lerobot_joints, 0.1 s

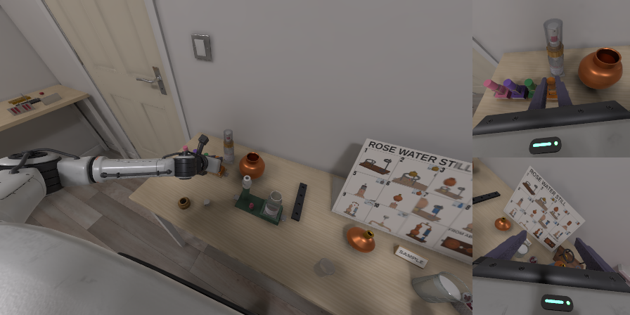R joints -26 34 76 132 -100 88 -43, 335 -514 1056, 83 1 -55, 28 -87 41, 128. L joints 51 57 -80 110 11 -55 -101, 576 270 835, 77 2 -64, 3 -100 0, 21. Torso joints 370. Base. Head 20 46. Camera 146 27 1341, 66 23 -71, 33 -94 0
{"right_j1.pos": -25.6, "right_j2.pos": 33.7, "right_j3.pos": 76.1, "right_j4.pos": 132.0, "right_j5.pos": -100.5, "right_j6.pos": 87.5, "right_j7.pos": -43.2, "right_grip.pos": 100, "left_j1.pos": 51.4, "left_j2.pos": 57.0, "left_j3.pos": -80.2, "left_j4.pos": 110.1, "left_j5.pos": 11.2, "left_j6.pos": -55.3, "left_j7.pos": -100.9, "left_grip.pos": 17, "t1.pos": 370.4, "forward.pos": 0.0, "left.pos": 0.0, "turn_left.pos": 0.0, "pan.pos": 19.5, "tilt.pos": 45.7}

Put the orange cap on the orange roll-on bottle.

{"right_j1.pos": -25.6, "right_j2.pos": 33.7, "right_j3.pos": 76.1, "right_j4.pos": 132.0, "right_j5.pos": -100.5, "right_j6.pos": 87.5, "right_j7.pos": -43.1, "right_grip.pos": 100, "left_j1.pos": 51.3, "left_j2.pos": 57.0, "left_j3.pos": -80.3, "left_j4.pos": 110.0, "left_j5.pos": 11.1, "left_j6.pos": -55.2, "left_j7.pos": -100.9, "left_grip.pos": 28, "t1.pos": 370.2, "forward.pos": 0.1, "left.pos": 0.0, "turn_left.pos": 0.0, "pan.pos": 19.5, "tilt.pos": 45.7}
